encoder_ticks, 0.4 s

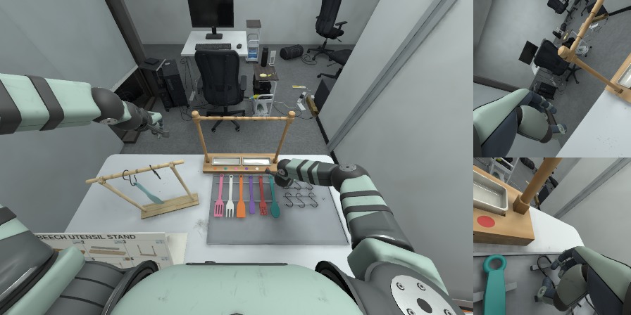R joints 70 26 64 72 61 43 15, 508 -266 21, 0 0 -100, 60 -80 0, 9, tips 15 25 90, 15 57 92, 6 38 58, -8 34 52. L joints 152 28 15 115 31 7 -25, 536 287 379, 6 17 -98, -100 2 -5, 12, tips 13 -23 105, 13 -60 105, 5 -36 62, -9 -33 55. Torso joints 835. Base. Head 0 55. Camera 128 1 807, 57 0 -82, 0 -100 0
2842,2339,2779,2866,2740,2541,2218,9,15,25,90,15,57,92,6,38,58,-8,34,52,3779,2367,2218,3360,2400,2125,1758,12,13,-23,105,13,-60,105,5,-36,62,-9,-33,55,835,0,0,2048,2049,2673

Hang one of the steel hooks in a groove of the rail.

2942,2401,2811,2977,2856,2540,2225,7,15,25,90,15,54,91,6,37,61,-8,34,55,3688,2348,2283,3393,2299,2155,1683,5,13,-28,103,13,-50,104,5,-36,62,-9,-33,55,836,0,0,2048,2050,2673
